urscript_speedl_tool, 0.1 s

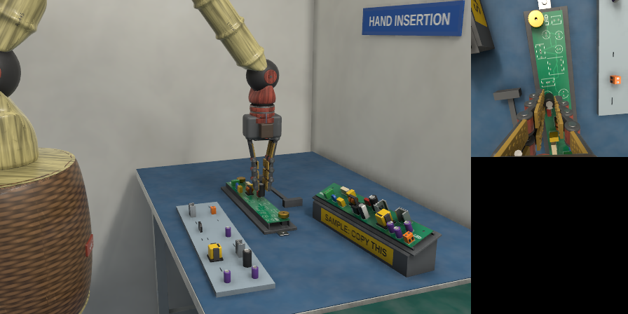R 62 392 1233, -1 100 -1, -97 -2 -23, 16. Base. Camera 466, 0 25 97, 100 2 0

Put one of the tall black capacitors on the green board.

speedl(in_tool([-0.001, -0.006, 0.005, 0.00, 0.00, 0.00]), a=5)
rq_move(237)
set_base([0.000, 0.000, 0.00])
